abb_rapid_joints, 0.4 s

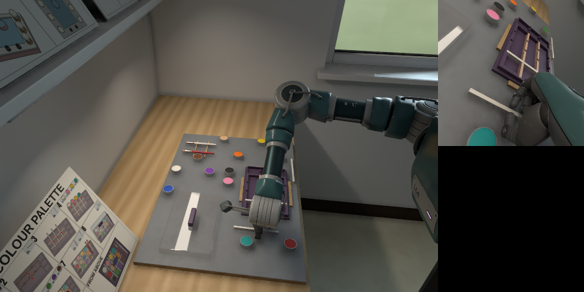R joints 90 17 -120 98 -96 98 -1, 454 -81 15, 0 0 -100, -11 -99 0, 1, tips 17 35 106, 18 59 108, 6 43 74, -10 40 66, -21 39 60. Torso joints 640. Base. Camera 491 600 798, 10 -81 -57, -99 -13 1
MoveAbsJ [89.8,17.0,-119.7,98.0,-95.9,97.7,-1.4], vmax, fine, tool0;
g_MoveTo 0.8;
Set_thumb [17.2,35.3,106.5];
Set_index [18.2,59.0,107.8];
Set_middle [6.3,43.2,74.0];
Set_ring [-9.7,40.5,66.1];
Set_little [-21.1,38.7,59.8];
Set_torso [640.1];
Set_base [0.0,0.0,0.0];

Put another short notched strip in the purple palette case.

MoveAbsJ [89.5,16.9,-119.8,97.8,-96.1,97.5,-1.4], vmax, fine, tool0;
g_MoveTo 0.0;
Set_thumb [17.2,38.3,106.5];
Set_index [18.5,51.6,108.0];
Set_middle [6.2,43.3,74.2];
Set_ring [-9.7,40.5,66.2];
Set_little [-20.9,38.6,59.7];
